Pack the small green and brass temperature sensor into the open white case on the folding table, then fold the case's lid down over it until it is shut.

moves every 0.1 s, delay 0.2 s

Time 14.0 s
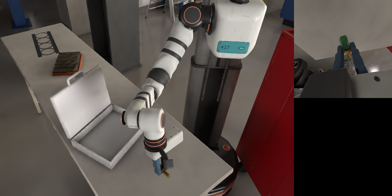C541 R513675360512598486575500566020e513632433

R483499513500498500500
R473500522500496500500
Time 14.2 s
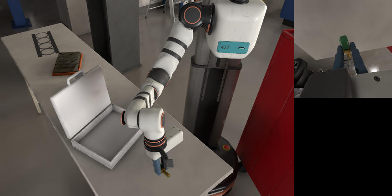C541 R513675361512598486575500566020e511632434

R465500529500494500500
R463499534500493500500
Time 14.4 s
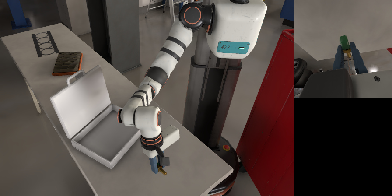C541 R508675364513598486573500568020e507631438

R463499536500493500500
R464500536500493501500
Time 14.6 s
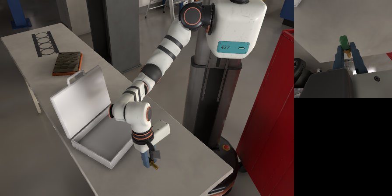C541 R499675371514598486570500572020e500630445

R465500537500492501500
R466501538501492500500
